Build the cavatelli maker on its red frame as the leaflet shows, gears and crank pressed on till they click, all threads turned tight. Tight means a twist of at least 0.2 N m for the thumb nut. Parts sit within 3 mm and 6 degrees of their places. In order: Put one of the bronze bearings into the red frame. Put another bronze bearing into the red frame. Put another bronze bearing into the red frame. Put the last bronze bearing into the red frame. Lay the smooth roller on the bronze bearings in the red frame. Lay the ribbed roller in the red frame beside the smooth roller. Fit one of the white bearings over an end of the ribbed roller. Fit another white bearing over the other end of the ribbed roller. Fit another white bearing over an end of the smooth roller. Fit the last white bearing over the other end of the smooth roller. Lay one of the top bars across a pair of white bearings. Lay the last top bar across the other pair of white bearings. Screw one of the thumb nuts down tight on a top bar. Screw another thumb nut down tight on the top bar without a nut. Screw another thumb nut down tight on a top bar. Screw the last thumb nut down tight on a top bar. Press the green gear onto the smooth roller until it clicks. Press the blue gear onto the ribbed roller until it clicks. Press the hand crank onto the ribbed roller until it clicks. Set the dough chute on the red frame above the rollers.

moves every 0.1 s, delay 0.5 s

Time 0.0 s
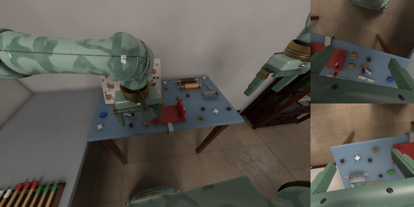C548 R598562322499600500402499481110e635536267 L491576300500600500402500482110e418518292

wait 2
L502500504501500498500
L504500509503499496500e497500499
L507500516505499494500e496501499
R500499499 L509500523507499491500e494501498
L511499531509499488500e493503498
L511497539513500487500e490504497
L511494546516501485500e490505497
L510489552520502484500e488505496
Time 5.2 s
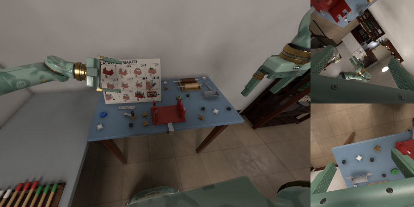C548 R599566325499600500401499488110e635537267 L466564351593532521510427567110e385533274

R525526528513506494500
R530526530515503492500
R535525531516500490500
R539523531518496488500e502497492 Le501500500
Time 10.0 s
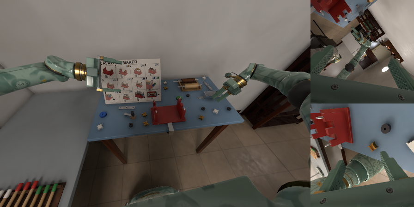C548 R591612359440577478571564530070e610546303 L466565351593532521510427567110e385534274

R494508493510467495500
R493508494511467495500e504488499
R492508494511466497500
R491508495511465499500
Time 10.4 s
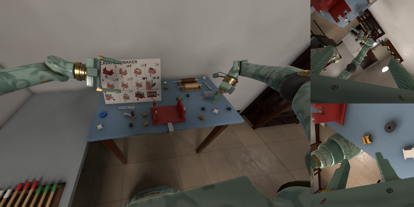C548 R589615355464586463556552565052e605543307 L466565351593532521510427567110e385534274

R491509495512465500500
R490509496513464502497
R490509496512464503500
R489510496511464505500
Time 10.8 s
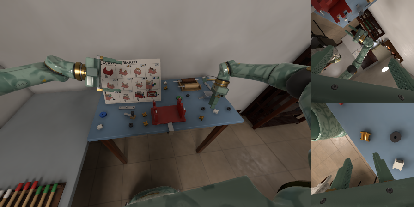C548 R586619352490593464520537591042e607539306 L466565351593532520510427567110e385534274

R490511496510466506500
R491512497508470506500
R494516497506479505500
R497519499504488503500
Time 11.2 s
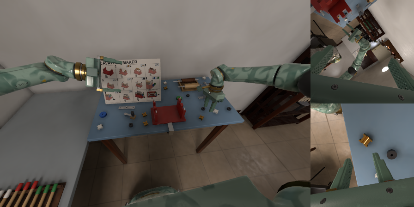C548 R583623350505598480470520593039e611537303 L466565351593532520510427567110e385534274

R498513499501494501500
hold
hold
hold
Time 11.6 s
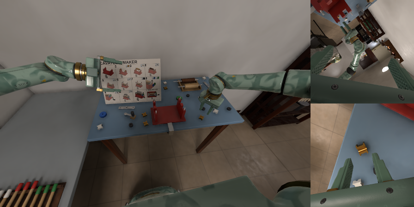C548 R578628349503600497427504568039e615538299 L466565351593532520510427567110e385534274

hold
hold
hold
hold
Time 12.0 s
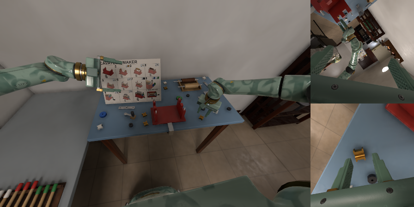C548 R577633349500600500419500559039e615541299 L466565351593532521510427567110e385534274

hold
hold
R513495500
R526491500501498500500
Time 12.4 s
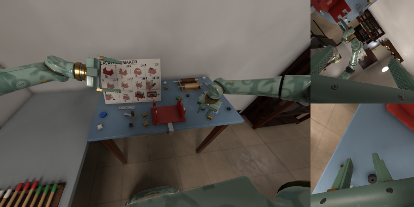C548 R577633349500600499419500559039e615540299 L466565351593532521510427567110e385534274

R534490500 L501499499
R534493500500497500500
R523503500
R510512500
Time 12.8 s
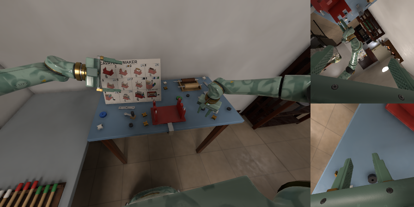C548 R577633349500600500420500559039e615540299 L466565351593532521510427567110e385534274

R503510500
hold
hold
hold
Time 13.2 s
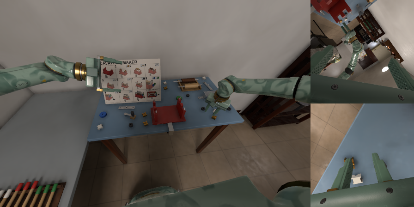C548 R590630349500600500418500557039e621539293 L467565351593532521510427567110e385534274

R500500500
hold
R507497499500503500500
R518491499500508500500
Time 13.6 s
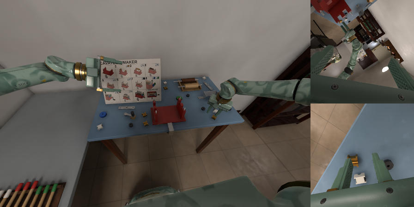C548 R593633349500600500417500556039e621540293 L467565351593532521510427567110e385534274

R523494499500510500500
R518504499500508500500
R509508500500505500500
R503505500
hold
